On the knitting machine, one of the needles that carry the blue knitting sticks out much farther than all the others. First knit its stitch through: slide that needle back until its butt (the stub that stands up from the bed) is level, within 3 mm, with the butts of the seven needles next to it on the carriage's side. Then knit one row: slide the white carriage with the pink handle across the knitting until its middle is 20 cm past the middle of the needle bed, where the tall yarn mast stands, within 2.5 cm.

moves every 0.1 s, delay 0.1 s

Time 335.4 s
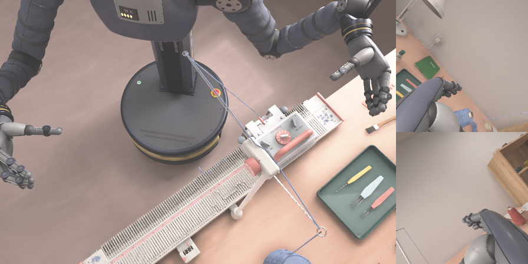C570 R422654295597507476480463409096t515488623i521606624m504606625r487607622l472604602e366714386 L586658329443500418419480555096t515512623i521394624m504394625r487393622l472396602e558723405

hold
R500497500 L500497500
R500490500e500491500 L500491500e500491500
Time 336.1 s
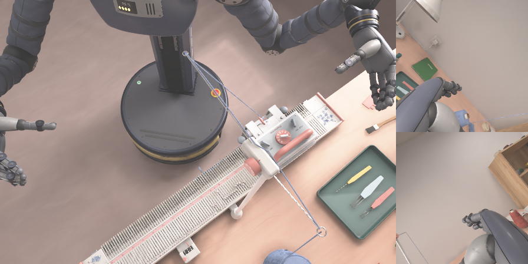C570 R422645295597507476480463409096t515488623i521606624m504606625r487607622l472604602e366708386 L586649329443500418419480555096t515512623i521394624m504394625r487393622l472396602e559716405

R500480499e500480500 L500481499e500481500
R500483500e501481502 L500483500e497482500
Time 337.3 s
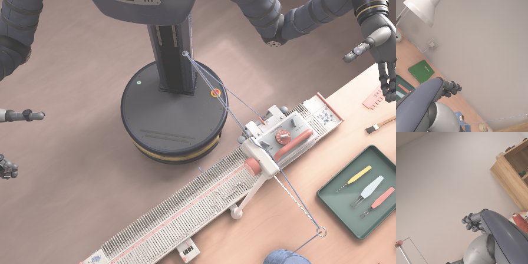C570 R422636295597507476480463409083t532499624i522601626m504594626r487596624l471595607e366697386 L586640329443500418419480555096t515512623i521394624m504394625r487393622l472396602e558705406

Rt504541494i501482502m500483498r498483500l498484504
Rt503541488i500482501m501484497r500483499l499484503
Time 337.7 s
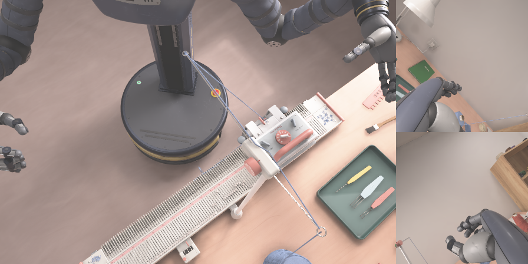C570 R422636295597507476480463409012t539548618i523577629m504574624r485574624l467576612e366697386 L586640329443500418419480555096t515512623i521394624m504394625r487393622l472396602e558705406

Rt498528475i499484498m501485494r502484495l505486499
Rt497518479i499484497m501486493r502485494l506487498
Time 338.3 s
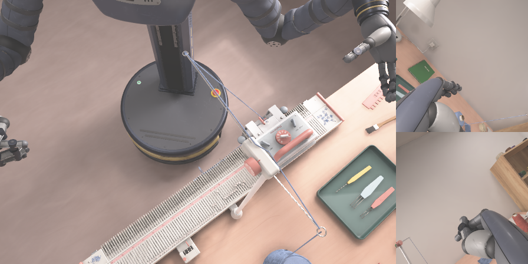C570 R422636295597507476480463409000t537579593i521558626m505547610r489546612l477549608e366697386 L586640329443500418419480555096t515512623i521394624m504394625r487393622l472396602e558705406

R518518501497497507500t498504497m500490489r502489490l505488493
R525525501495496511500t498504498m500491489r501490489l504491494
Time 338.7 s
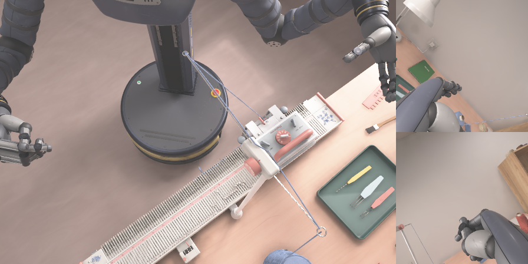C570 R431646295596519479489456411000t537579595i521557626m505534596r491532599l480535601e368698387 L586640329443500418419480555096t515512623i521394624m504394625r487393622l472396602e558705406

R530529501493495516500t503503493m501495488r501493488l504499497
R528528501493495516500t508502490m501497491r501495490l505502498
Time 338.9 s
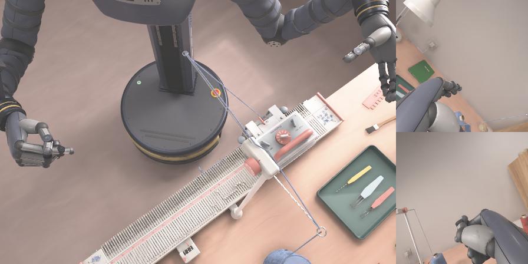C570 R437653296594529482498451413000t537582592i521555626m505530588r491526592l480530597e368698386 L586640329443500418419480555096t515512623i521394624m504394625r487393622l472396602e558705406

R528526501492494516500t506502493m500500493r500498492l505502499
R528526501492495516500t504501495m500501495r500500494l505502498e507500490
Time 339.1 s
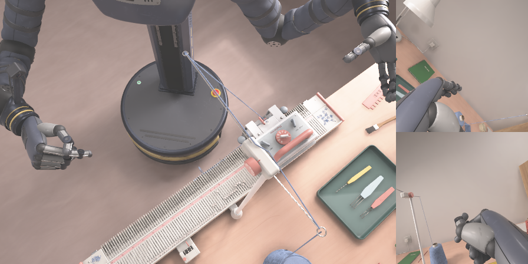C570 R444659296590540483508446416000t542584586i521554626m506528582r492523585l481530596e369698385 L586640329443500418419480555096t515512623i521394624m504394625r487393622l472396602e558705406

R528526501493495516500m500502495r500500495l504500497e508500490
R528526502493495516500m500502495r500501495l504500497e508499489
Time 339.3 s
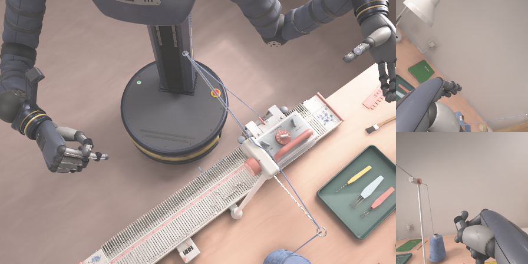C570 R450666296585550484518443420000t544584584i521554626m505529579r492524582l482531595e371698383 L585640329443500418419480555096t515512623i521394624m504394625r487393622l472396602e558705405

R528526502493495516500m500502496r500501495l504500496e504495488
R529527502493495516500t499500500m500502496r500501495l504500496e498490485
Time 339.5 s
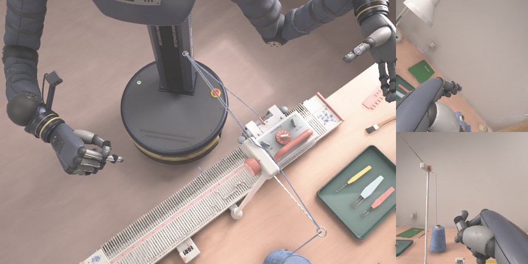C570 R456672296579559485529442424000t545584583i521554626m506531576r492524579l483530593e372698380 L586640329443500418419480555096t515512623i521394624m504394625r487393622l472396602e558705405

R530528503493495516500m500502496r500501495l504500496e497487483
R531529503493495516500m500503496r500501495l504499495e502490482
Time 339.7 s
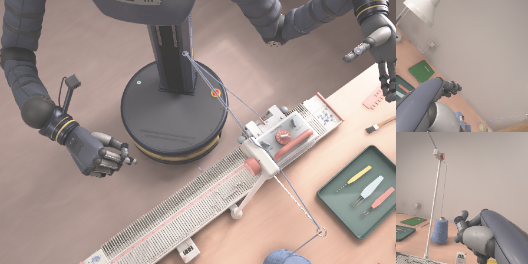C570 R462678297572568484539442428000t544584583i521554626m506532573r492525576l483530591e372696377 L586640329443500418419480555096t515512623i521394624m504394625r487393622l472396602e558705406

R533530503493495516500t499499501m500503496r499502495l504499495e506489480
R535532503493495516500m500503497r499502495l504499495e506486477
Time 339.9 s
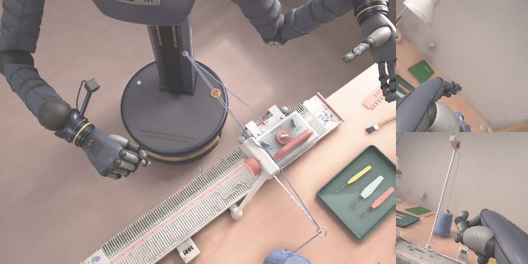C570 R469685297564575483549444433000t544584583i521554626m506534571r492526573l483529589e372693373 L585640329443500418419480555096t515512623i521394624m504394625r487393622l472396602e558705406

R536534504493495516500m500503497r499502496l504500495e509484474
R537536504493495515500t499500501m500503497r500502496l503500495e514485474
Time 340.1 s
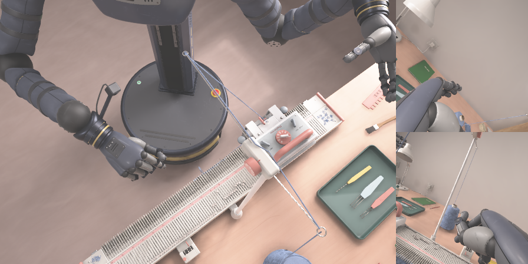C570 R477693298554582481558447438000t543583584i521554626m506536569r491528569l484529586e374690368 L586640329443500418419480555096t515512623i521394624m504394625r487393622l472396602e558705406

R538536503494496513500m500503497r500503496l503500495e520486474
R537536502495496511500m500503497r500503496l503500495e524487476
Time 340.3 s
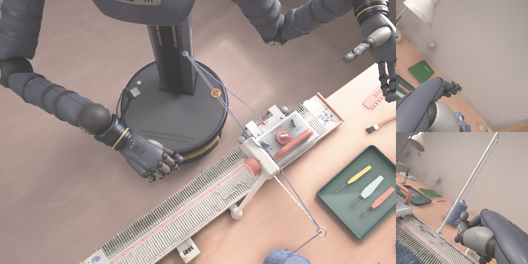C570 R485701298546586479566451443000t542583584i521554626m506538566r491530567l484529584e377687362 L586640329443500418419480555096t515512623i521394624m504394625r487393622l472396602e558705406

R535535501496497509500t499500501r499503496l503499495e526489479
R529532500497498506500r499503497l502500495e525494485
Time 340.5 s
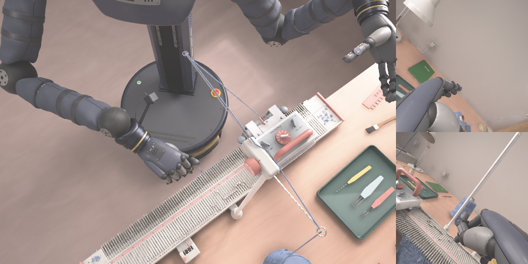C570 R493709298539589477572455447000t542584585i521554626m506540565r492532564l484528581e382684356 L586640329443500418419480555096t515512623i521394624m504394625r487393622l472396602e558705406

R523528498498499503500t499500500r499503497l502500495e523502494
R516521496t499500500r499503497l501500495
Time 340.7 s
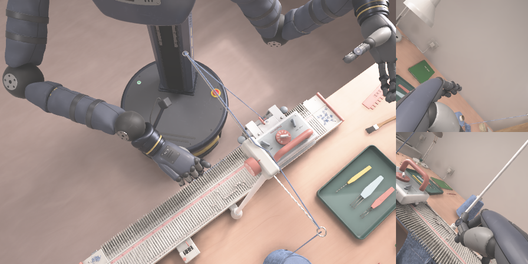C570 R498716298536590476574457449000t541583585i521554626m506540564r491534562l484528578e388683353 L586640329443500418419480555096t515512623i521394624m504394625r487393622l472396602e558705406

R510514496t499500500r499503497l501500495
R504507498l500500495
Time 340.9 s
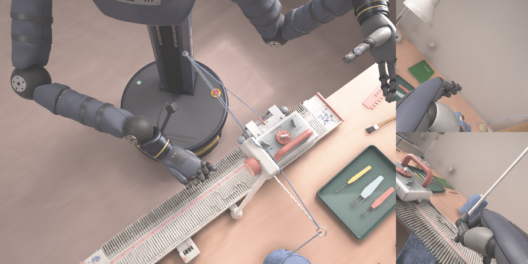C570 R502721297536590476574457449000t541583585i521554626m506540564r490536560l484528576e392684352 L586640329443500418419480555096t515512623i521394624m504394625r487393622l472396602e558705406

Rl501500496
Rt499500501l501501496
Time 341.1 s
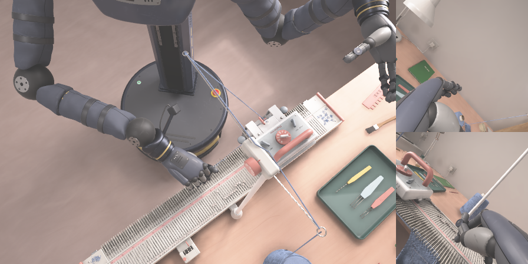C570 R502722297536590476574457449000t540583585i521554626m506540564r490537558l483528573e394684352 L586640329443500418419480555096t515512623i521394624m504394625r487393622l472396602e558705406

Rl501501496
R500500499l501501496 L499501500t500496501i500504501m500504500r500504500l500503502
R505503494500500501500t499500500l500501496 L498506501501501496500t500489501i500512501m500512500r500512500l500509505
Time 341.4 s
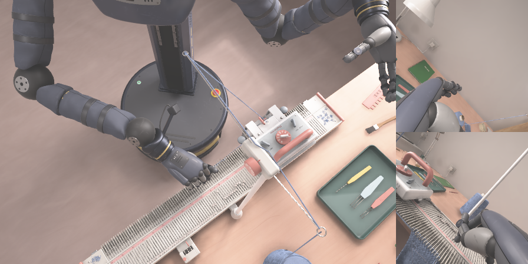C570 R502722297536590476574457449000t540583586i521554626m506540564r490537558l483528570e394684353 L586640329443500418419480555096t515512623i521394624m504394625r487393622l472396602e558705406

R510507490t499500500l500501496 L498511501503501492500i500513501m500512500r500512500
R510510491l500502496 L500519500505501488500t500487500i500512500m500512500r500512500l501509504
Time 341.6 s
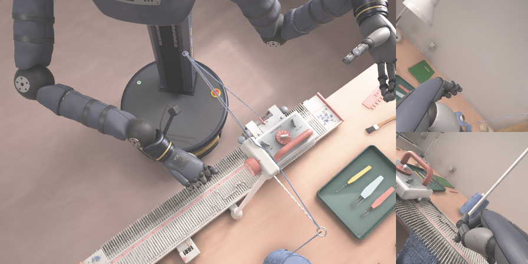C570 R503722296535590476574457449000t539583586i521554626m506540564r490537558l482529568e395684352 L585641329443502418419482556093t515507624i521400626m504398625r488398622l472399604e557705406

R507511493t499500500l501502497 L502525499506502485500t500488500i500511500m500512500r500512500l501510503
R504510495t499500500l500502497 L504527498506503484500t500487500i500511500m500512500r500512500l501510502
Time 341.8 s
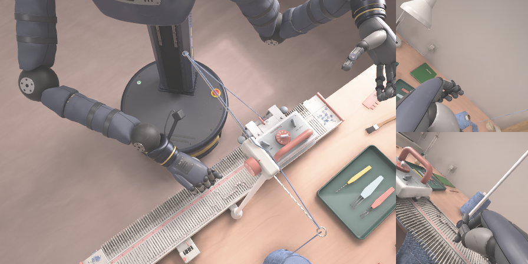C570 R506725293535591476575458449000t539583586i521554626m506540564r490537558l482529565e398683351 L585646329443510419418487556078t515500624i521408626m504407625r488406622l472405607e556706408

R502508497t498500500l500502497 L506528498506502484500t500493500i500510500m500511500r500511500l500508501
R502506497l500502497 L507528497507502484500t500495500i500504500m500505500r500505500l500505500
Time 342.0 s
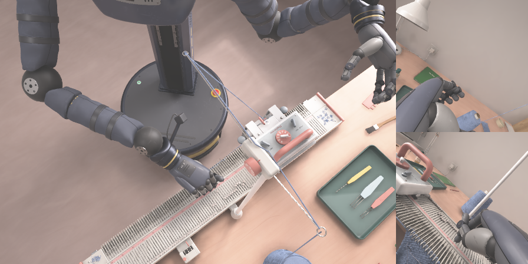C570 R507727292535591476575458449000t539583586i521554626m506540564r490537558l482531564e400683350 L586652328443521421418495557062t515492624i521416626m504415625r488414622l473412609e555706410

R503504496l500502497 L507528496507502484500t500497500i500503500m500504500r500504500l500504500
R504502495l500502497 L506528496506502484500t500496500l500503500
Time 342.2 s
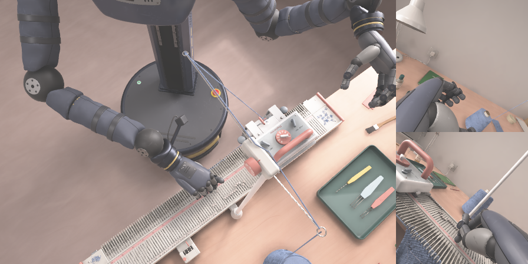C570 R507728292535590476575457449000t538583587i521554626m506540564r490537558l481532562e401683350 L588659328445532423419502558054t515489624i521420626m504420625r488419622l473416609e554706412

R505500494t498500500l500502497 L506527497506502484500t500498500i500503500
R505499493i500501500l500502497 L505526498507502483500t500491499i500506499m500503499
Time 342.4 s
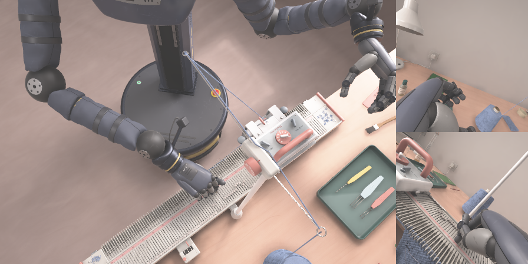C570 R508729290535591476575457449000t538583587i521554625m506540564r490537558l480533560e402683350 L589665327448542425421509560050t515486624i521421626m504421625r488421622l473419609e552706414

R505499492l500503497 L504525498507502483500t500499500i500500499m500501500
R506500492t498500500i499502500l500503497e508491493 L502524498506502484500i500498500m500499500
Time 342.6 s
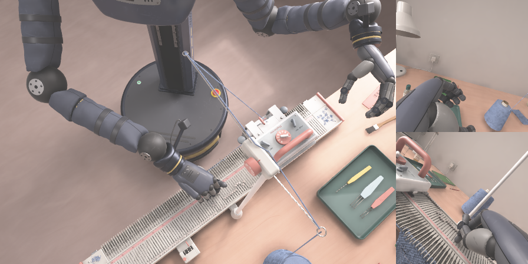C570 R509729289535590476575457449000t537583587i521553625m506540564r490537558l480534558e404682349 L590672326453552428423516562046t515484624i521424625m504422625r488421622l473419609e552706416

R505500493i500504500e508490493 L500523499506502484500m500499500
R504500495l500502498e506493495 L499521499507502484500m500499500
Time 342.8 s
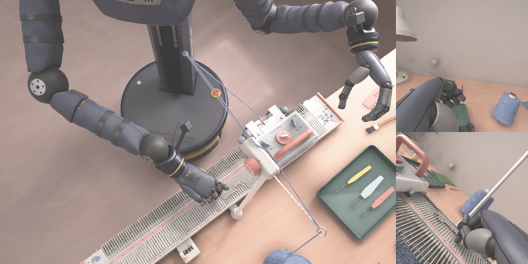C570 R510729287535590476575457449000t537583587i521553625m506540564r490537558l479536556e406680347 L591678326459561432427523564045t515483624i521423625m504423625r488421622l473419609e550706418

R502500497i501506502l500501499e503497498 L497520500507503484500
Ri502507503e502499499 L494519501506503484500
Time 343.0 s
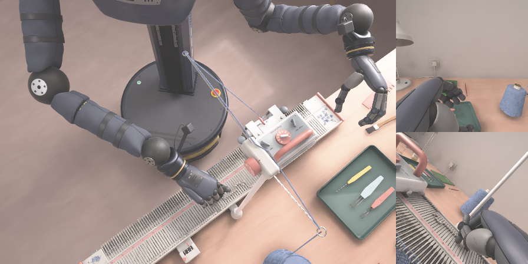C570 R511729286535590476575457449000t537583586i520553624m506540564r490537558l479537555e407678346 L591683326466569436431528567047t515484624i521422625m504422625r488421622l473419609e549706420

R500500500i503505503 L492518502506502484500
R499498502 L489518504506502484500
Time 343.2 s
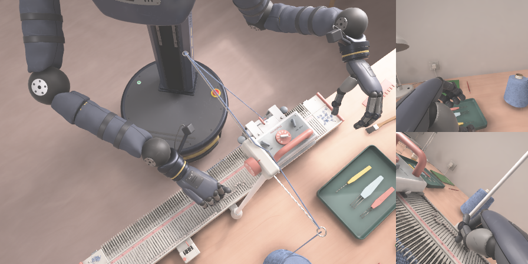C570 R511729286535591476575457449000t537583586i521556626m506540564r490537558l479538555e407678346 L591687326473575440437533570048t515484624i521422625m504422625r488421622l473419609e547706422

R497495504i502500501 L486517505506502484500e481502510
R493489508i500497499 L483515506506502484500e477502511
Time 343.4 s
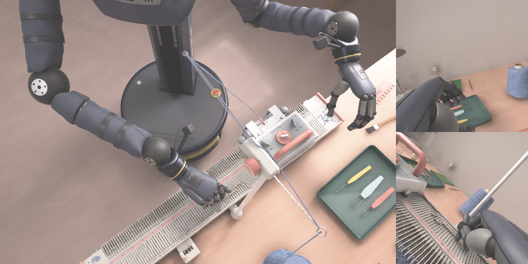C570 R511728286535590476575457449000t537583587i522558627m506540564r490537558l479538555e407678346 L589692327482581444442538572048t515484624i521422625m504422625r488421622l473419609e543706425

R490483511i499496498 L480514507506502484500
R490480513i499498499 L476514508505502487500
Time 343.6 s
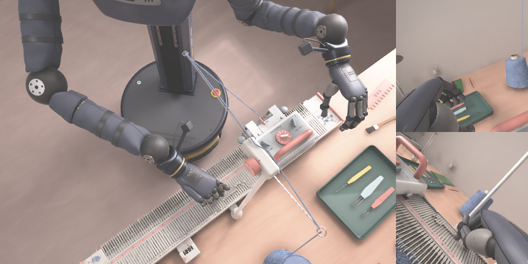C570 R510726287535591476575458449000t537582587i523558627m506540564r490537558l479538555e404678346 L586695329492585448448541575048t515484624i521422625m504422625r488421622l473419609e538707427

R491481512i499499499 L476513508504502491500e476495520
R495488507 L482513506502501495500e487491522
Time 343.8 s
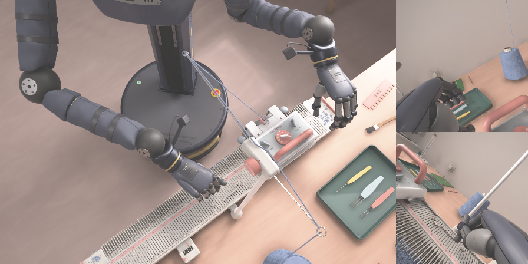C570 R508722290535590475575457449000t537583587i521555626m506540564r490537558l479538555e400679347 L581699331500587451454543577048t515484624i521422625m504422625r488421622l473419609e532707431

R499496502 L490512503e496490520
L496507501e500494511
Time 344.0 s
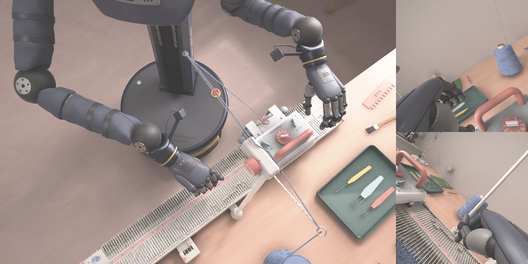C570 R506719292535590475575457449000t537583587i521554625m506540564r490537558l479538555e398679347 L576701332504588453457544579048t515484624i521422625m504422625r488421622l473419609e529705436

L499503500e501497503
hold
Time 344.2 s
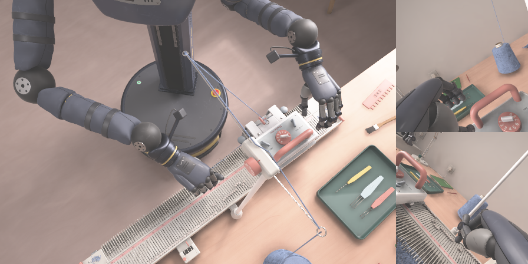C570 R506719292535590476575457449000t537583587i521554625m506540564r490537558l479538555e398678347 L576703333504588453457544578048t515484624i521422625m504422625r488421622l473419609e528703438

hold
R488498506t498484519i501511501m500496515r500496515l502496511 L501505497t500496500i500504500m500504500r500504500l500504500e506497503
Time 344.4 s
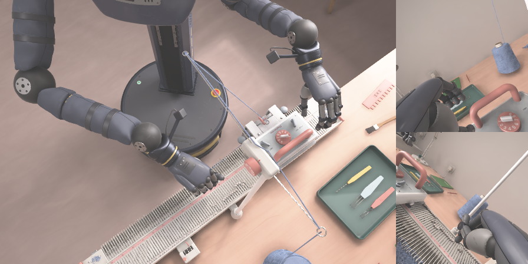C570 R506719292535590476575457449000t537583587i521554625m506540564r490537558l479538555e398678347 L575703333504588453456544578048t515484624i521422625m504422625r488421622l473419609e528703439

R476495512t484445537i500522500m499517552r499514551l499507540 L502511495501500500500t500495500i500505500m500505500r500505500l500505500e511495506
R464494517t483435536i500527499m498547558r496543560l494538553 L502513494t500495500i500505500r500505500l500505500e512494507
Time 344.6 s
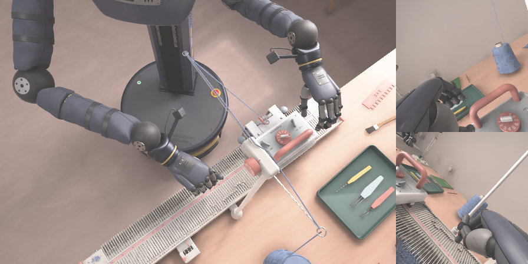C570 R505719293535591476575457449000t537582589i521555625m506539567r490536561l479536557e396679348 L576704332504588453456544579047t515484624i521422625m504422625r488422622l473420609e529702439

R457493521t488440522i500531499m499557542r497554545l494557540 L501512493t500496500i500505500m500505500r500505500l500505500e512494506
R454492522t489451504i500529499m499542514r499549517l496554512 L501513494t500496500i500505500m500505500r500505500l500505500e509496504
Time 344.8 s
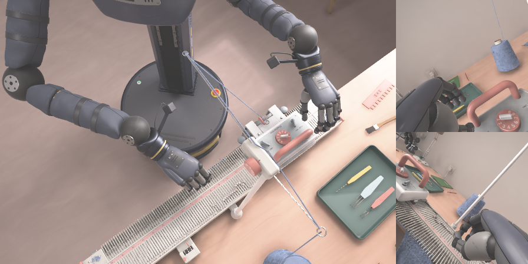C570 R497717297535590475575457449006t526542620i521573625m505552612r489547606l477542594e387679350 L576707331504588454457543579039t515480624i521426625m504426625r488426622l473424609e532701440

R454492522t493466498i500524499m500525501r500530503l497534494 L501511495t500496500i500505500m500505500r500505500l500505500e506498501
R453493522t494478496i500514499m500517499r501518499l499517493 L501509496t500496500i500505500m500505500r500505500l500505500e505498501
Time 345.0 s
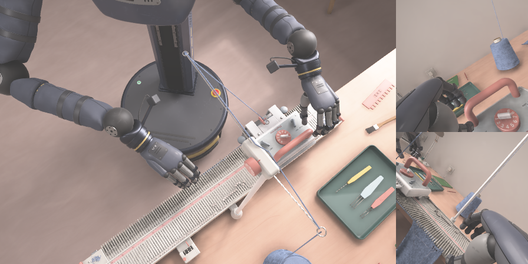C570 R487715302535590475574457449065t521510626i521592625m504589626r487585623l473586610e377679355 L576710329504588454457543579034t515478624i521429625m504429625r488429622l473427609e535700441

R453493523m500512499r500512498 L501506496t500496500i500505500m500505500r500505500l500505500e505498501
R454492523t499496499r500507499l499504498 L500503498t500496500i500505500m500505500r500505500l500505500e504499501
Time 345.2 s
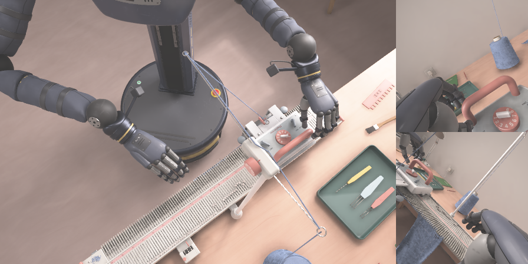C570 R477714307535590475574457449096t516492624i521605624m504601625r488599623l473600604e367677360 L577712328504588454457543579029t515476624i521432625m504432625r488432622l472430609e536700442

R455492522 Lt500496500i500505500m500505500r500505500l500505500
R459493519r500502500 Lt500495500i500505500m500505500r500505500l500505500
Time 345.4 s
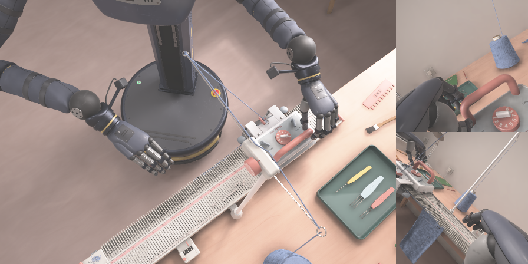C570 R466712312535590475574457449096t515488623i521606624m504606625r488605622l472603603e357674366 L577713327504588454456543579023t515474624i521435625m504435625r488435622l472433609e537699442

R465494516 Lt500495500i500501500m500505500r500505500l500505500
R473496513 Lt500498500m500505500r500505500l500505500
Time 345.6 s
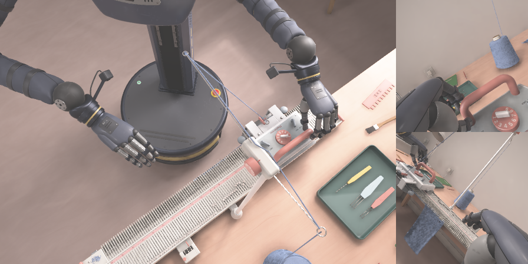C570 R457710317535590475574457449096t515488623i521606624m504606625r488607622l472604602e349670372 L576713328504588453457543579019t515471625i521437626m504438625r488438622l472436609e537699442

R481497509 Lt500500499m500505500r500505500l500505500
R490498504 Lm500505500r500505500l500505500
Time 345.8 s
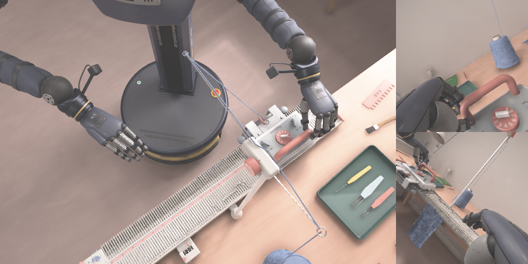C570 R451709320535590475574457449096t515488623i521606624m504606625r488607622l472604602e344666377 L576713328504588454456543579017t515470625i521436626m504441625r488441622l472439609e537699442

R497500501 Lm500505500r500505500l500505500
Lt500493499i500505499m500501499r500502500l500502500
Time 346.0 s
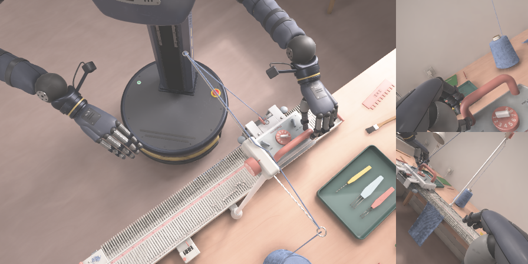C570 R448709321535590475574457449096t515488623i521606624m504606625r488607622l472604602e342664379 L577713328504588454456543579016t515471624i521436626m504444626r488444622l472442609e537699442

Lt501482495i500511496m500503497
Lt502472490i499516494m500505496
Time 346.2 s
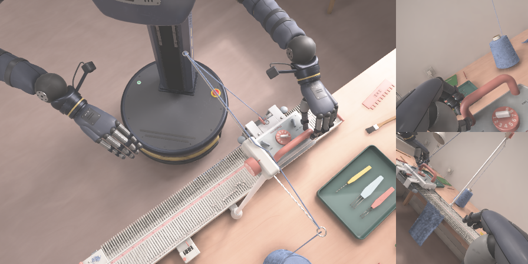C570 R448709321535590476575457449096t515488623i521606624m504606625r488607622l472604602e342664379 L577713328504588454456543579015t515471624i521437626m504445626r488447622l472445609e537699442

L500500500t503472489i499516494m500507496
Lt503471488i499518494
Lt504468485i499520492m501507497e503497502
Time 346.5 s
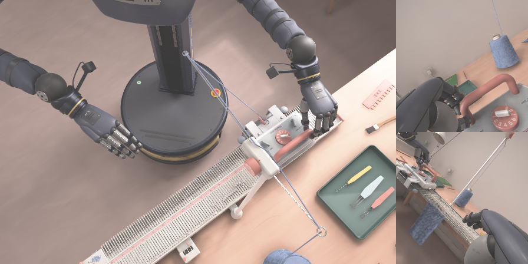C570 R448709321535590476575457449096t515488623i521606624m504606625r488607622l472604602e342664379 L576713328504589454456543579011t516467624i521437625m504446624r488446622l472444609e537699442

L499499498t504465483i499523491m501507497e506496503
L493499494i499524490e506499500
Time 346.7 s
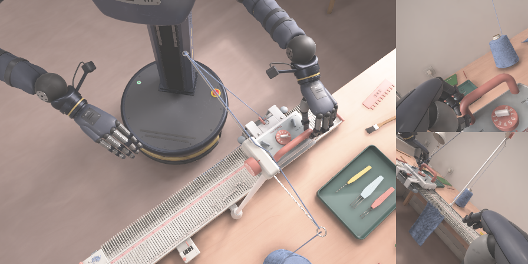C570 R448709321535590476575457449096t515488623i521606624m504606625r488607622l472604602e342664379 L576713328504589454456543579009t516466623i521437626m504447623r488446622l472444609e537699442

L486499488e505502496
L477498481m501504498e503506490
